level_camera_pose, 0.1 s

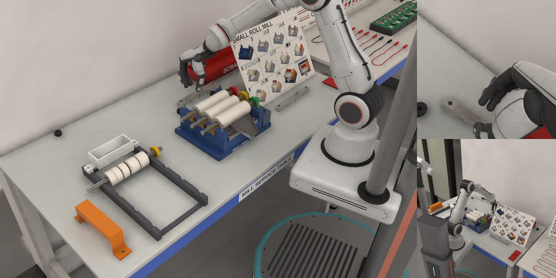R -64 897 1465, 0 100 0, -73 0 68, 34, tips 21 39 177, 33 94 178, 9 94 178, -14 57 94, -30 55 85. Base. Camera 1762, 0 63 78, 100 0 0
R484724616500600500427500568034t500500500i500500500m500500500r500500500l500500500 B500500500

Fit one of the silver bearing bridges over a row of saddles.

R483728616500600500427500568034
